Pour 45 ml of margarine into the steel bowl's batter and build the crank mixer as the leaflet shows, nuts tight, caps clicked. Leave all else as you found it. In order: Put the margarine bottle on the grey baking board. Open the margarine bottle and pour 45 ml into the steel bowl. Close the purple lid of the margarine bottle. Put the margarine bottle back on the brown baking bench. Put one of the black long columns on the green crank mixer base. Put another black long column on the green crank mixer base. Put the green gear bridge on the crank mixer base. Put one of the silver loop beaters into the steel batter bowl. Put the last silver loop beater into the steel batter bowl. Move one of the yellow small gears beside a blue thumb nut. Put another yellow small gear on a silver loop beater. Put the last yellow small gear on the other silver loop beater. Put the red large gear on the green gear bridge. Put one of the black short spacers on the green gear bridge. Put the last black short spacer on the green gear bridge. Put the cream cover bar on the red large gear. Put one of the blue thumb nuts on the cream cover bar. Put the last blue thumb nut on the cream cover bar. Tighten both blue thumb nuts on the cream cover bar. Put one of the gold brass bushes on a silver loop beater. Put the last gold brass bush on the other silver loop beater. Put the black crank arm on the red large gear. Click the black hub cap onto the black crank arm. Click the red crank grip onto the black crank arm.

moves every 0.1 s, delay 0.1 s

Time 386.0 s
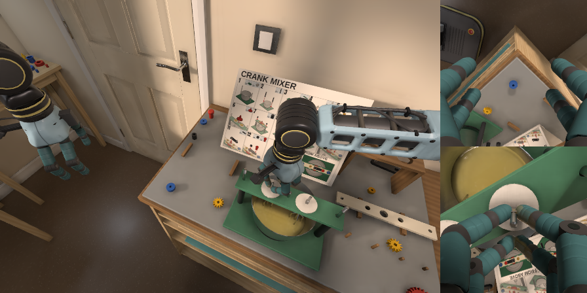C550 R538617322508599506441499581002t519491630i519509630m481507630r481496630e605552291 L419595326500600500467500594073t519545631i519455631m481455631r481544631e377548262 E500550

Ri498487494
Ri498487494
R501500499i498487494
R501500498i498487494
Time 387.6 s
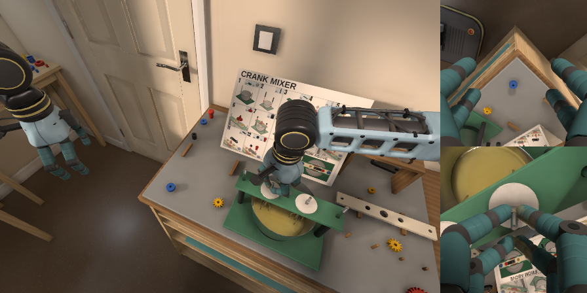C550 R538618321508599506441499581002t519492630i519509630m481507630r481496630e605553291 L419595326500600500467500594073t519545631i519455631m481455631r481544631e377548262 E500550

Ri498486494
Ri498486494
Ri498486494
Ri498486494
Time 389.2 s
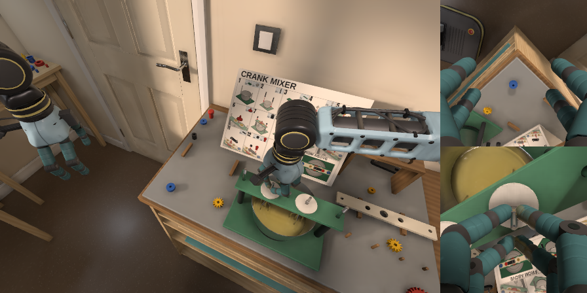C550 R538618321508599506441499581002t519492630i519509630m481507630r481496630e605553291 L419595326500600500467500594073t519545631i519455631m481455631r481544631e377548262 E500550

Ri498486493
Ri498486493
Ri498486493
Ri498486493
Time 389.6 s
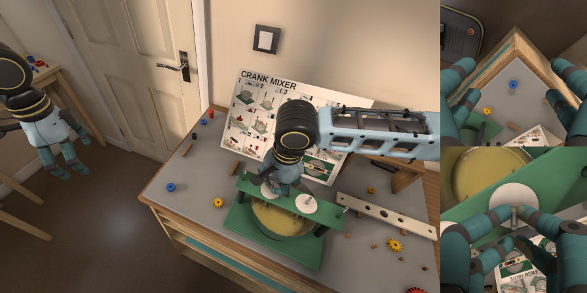C550 R538618321508599506441499581002t519492630i519509630m481507630r481496630e605553291 L419595326500600500467500594073t519545631i519455631m481455631r481544631e377548262 E500550

Ri498486493
Ri498486493
Ri498486493
Ri498486493
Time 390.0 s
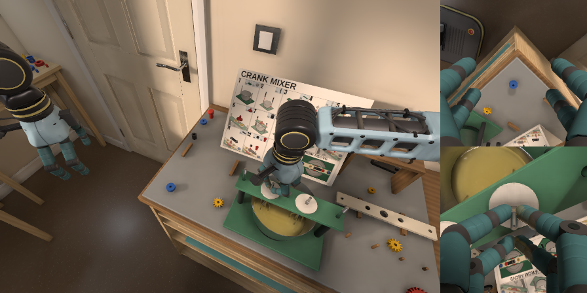C550 R538618321508599506441499581002t519492630i519509630m481507630r481496630e605553291 L419595326500600500467500594073t519545631i519455631m481455631r481544631e377548262 E500550

Ri498486493
Ri498486493
Rt500508496i498486493
Ri498486493
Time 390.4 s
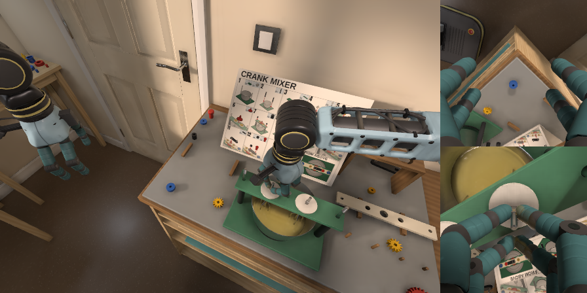C550 R538618321508599506441499581002t519492630i519509630m481507630r481496630e605553291 L419595326500600500467500594073t519545631i519455631m481455631r481544631e377548262 E500550

Ri498486493
Ri498486494
Ri498486494
Ri498486494
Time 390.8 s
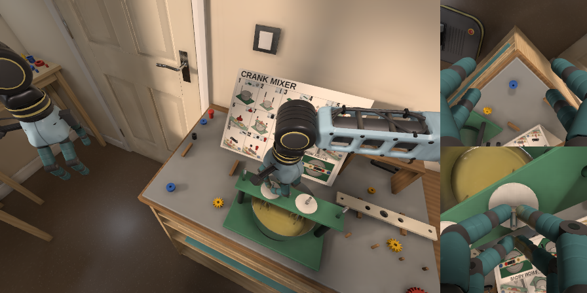C550 R538618321508599506441499581002t519491630i519509630m481507630r481496630e605553291 L419595326500600500467500594073t519545631i519455631m481455631r481544631e377548262 E500550

Ri498486494
Ri499486494
Ri499486494
Ri499486494
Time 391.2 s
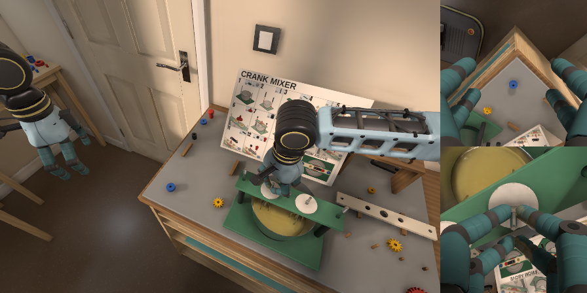C550 R538618321508599506441499581002t519491630i519509630m481507630r481496630e605553291 L419595326500600500467500594073t519545631i519455631m481455631r481544631e377548262 E500550

Ri499486493
Ri499486493
Ri499486493
Ri499486494
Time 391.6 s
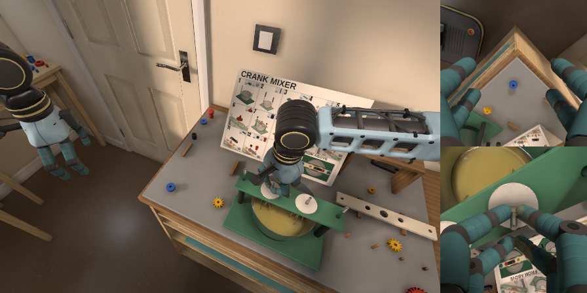C550 R538618321508599506441499581002t519491630i519509630m481507630r481496630e605553291 L419595326500600500467500594073t519545631i519455631m481455631r481544631e377548262 E500550

Ri499486494
Ri499486494
Ri499486493
Ri499486493
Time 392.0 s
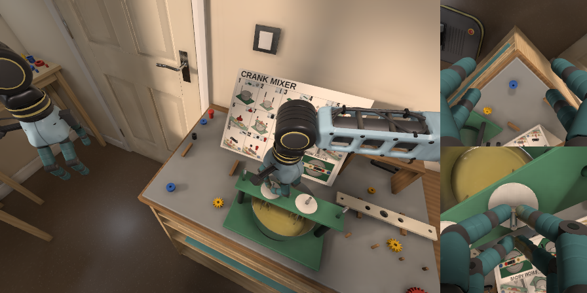C550 R538618321508599506441499581002t519491630i519509630m481507630r481496630e605553291 L419595326500600500467500594073t519545631i519455631m481455631r481544631e377548262 E500550

Ri499486493
Ri499486494
hold
hold
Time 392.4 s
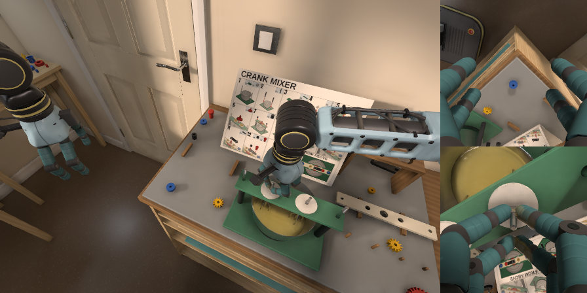C550 R538618321508599506441499581002t519491630i519509630m481507630r481496630e605553291 L419595326500600500467500594073t519545631i519455631m481455631r481544631e377548262 E500550

hold
hold
hold
hold
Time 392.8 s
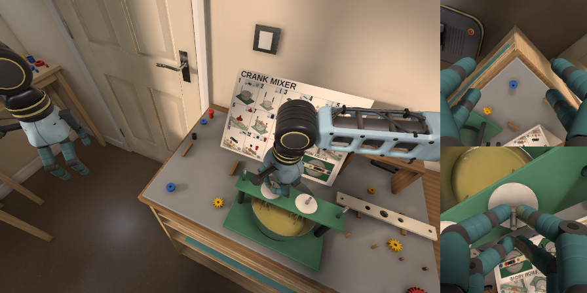C550 R538618321508599506441499581002t519491630i519509630m481507630r481496630e605553291 L419595326500600500467500594073t519545631i519455631m481455631r481544631e377548262 E500550

hold
hold
hold
hold
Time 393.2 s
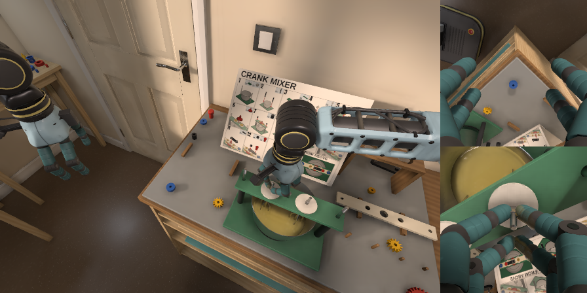C550 R538618321508599506441499581002t519491630i519509630m481507630r481496630e605553291 L419595326500600500467500594073t519545631i519455631m481455631r481544631e377548262 E500550

hold
hold
hold
hold
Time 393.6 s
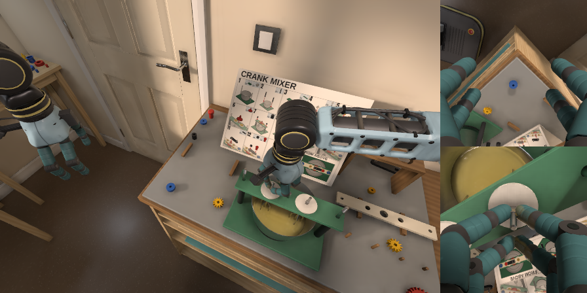C550 R538618321508599506441499581002t519491630i519509630m481507630r481496630e605553291 L419595326500600500467500594073t519545631i519455631m481455631r481544631e377548262 E500550

hold
hold
hold
hold
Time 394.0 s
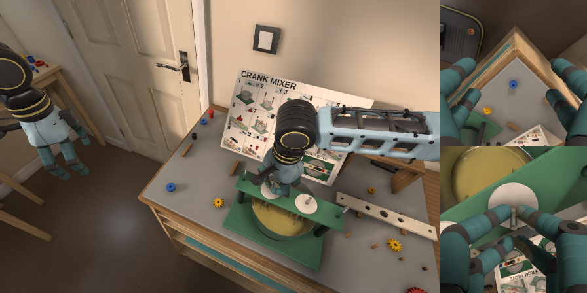C550 R538618321508599506441499581002t519491630i519509630m481507630r481496630e605553291 L419595326500600500467500594073t519545631i519455631m481455631r481544631e377548262 E500550

hold
hold
hold
hold
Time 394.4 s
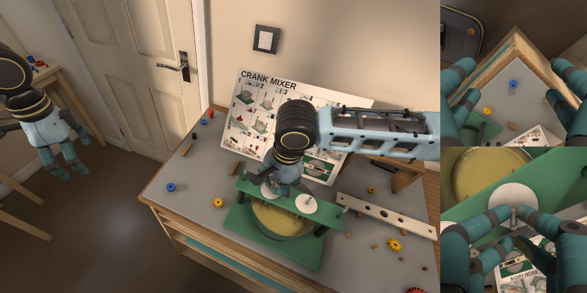C550 R538618321508599506441499581002t519491630i519509630m481507630r481496630e605553291 L419595326500600500467500594073t519545631i519455631m481455631r481544631e377548262 E500550

hold
hold
hold
hold
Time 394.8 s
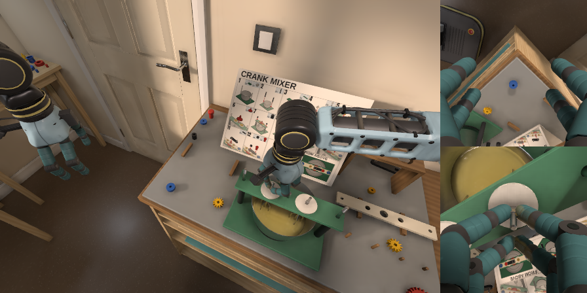C550 R538618321508599506441499581002t519491630i519509630m481507630r481496630e605553291 L419595326500600500467500594073t519545631i519455631m481455631r481544631e377548262 E500550

hold
hold
hold
hold
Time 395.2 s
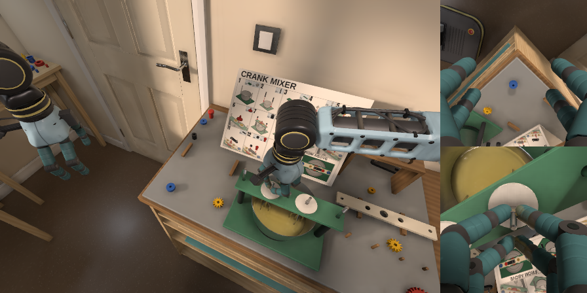C550 R538618321508599506441499581002t519491630i519509630m481507630r481496630e605553291 L419595326500600500467500594073t519545631i519455631m481455631r481544631e377548262 E500550

hold
hold
hold
hold
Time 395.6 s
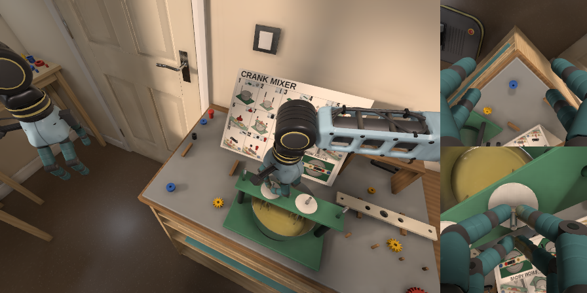C550 R538618321508599506441499581002t519491630i519509630m481507630r481496630e605553291 L419595326500600500467500594073t519545631i519455631m481455631r481544631e377548262 E500550

hold
hold
hold
hold
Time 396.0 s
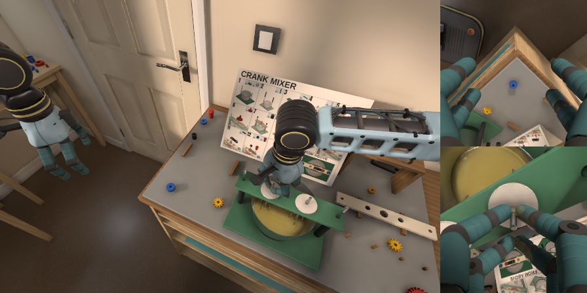C550 R538618321508599506441499581002t519491630i519509630m481507630r481496630e605553291 L419595326500600500467500594073t519545631i519455631m481455631r481544631e377548262 E500550

hold
Rt499508497 L503501499t500498500i500501500m500501500r500499500
Rt500504499i500493497m500493497r500507497 L513508499500501500500t500494500i500510500m500510500r500495500
Rt500499500i500501500m500501500r500499500 L525517499500503500500
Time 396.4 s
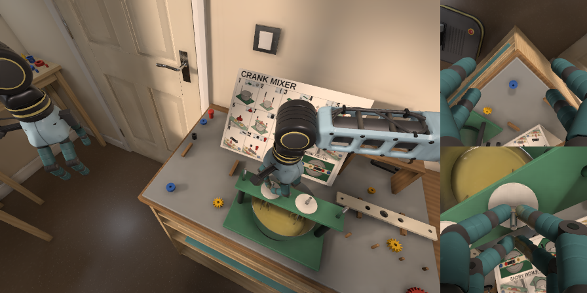C550 R538618321508599506441499581002t519491630i519509630m481507630r481496630e605553291 L420595326500600500467500594072t519544631i519456631m481456631r481544631e378548263 E500550

Rt500498500i500503500m500502500r500498500 L538526499500505500500t500495500i500505500m500505500r500495500
R501498500t500496500i500504500m500504500r500496500 L547531499500506500500t500495500i500504500m500504500r500495500
R501488499t500492500i500508500m500508500r500489500 L552534499500506500500r500495500
R503476499r500489500 L553536499500506500500i500505500m500505500r500496500
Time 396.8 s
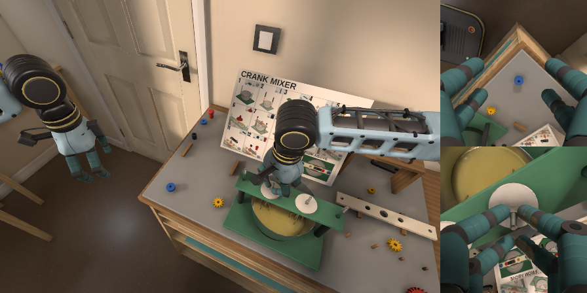C550 R538617322508599506441500581012t519486630i519514630m481512631r481491631e605552291 L436607326499600500473500596055t519536631i519464631m481464631r481537631e382549272 E500550

R511467500500498500500t500496500i500504500m500506500r500491500 L553536499501506499500t500490499i500516497m500516497r500485498e524506536
R522465500499497501500 L552536499501506499500t500499500i500500499m500500499r500498500
R535472501498495501500 L552536499501506499500i500496500m500496500
R546480502498494502500 L553536499500506499500
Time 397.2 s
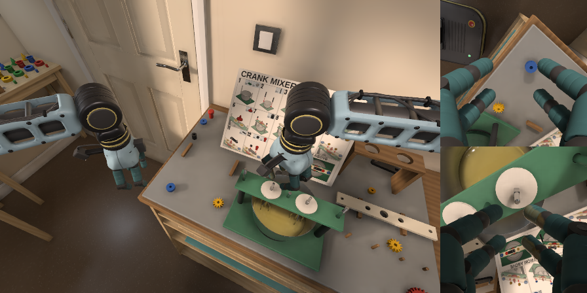C550 R544605322507600506439499579020t519482630i519518630m481517631r481483631e610549286 L454620326499600500480500598047t519533631i519469630m481469630r481532631e391552285 E500550

R552485503498493502500 L554536499500507499500
R553487503498492502500 L553536499501507499500
R553487503497492502500 L552536500501506499500r500501500
R552487503497492501500 L552536499501506499500e547519526
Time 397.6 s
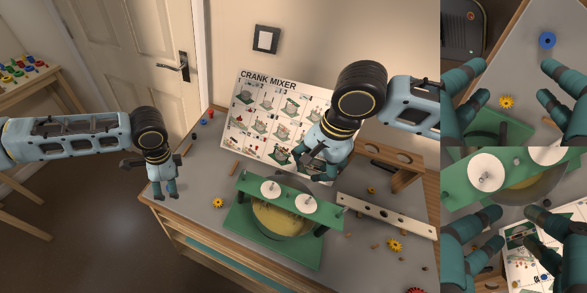C550 R563600323503600504431499573020t519482630i519518630m481518631r481482631e620549272 L473633326500600500489500599052t519534631i519466631m481466631r481534631e405559297 E500550

R550487502498493501500 L551536499501506499500e548519522
R547488502498493501500 L549535500501506500500e549518518
R540490502498494501500 L541529500501505500500e542518512
R530492501 L532523499501504499500
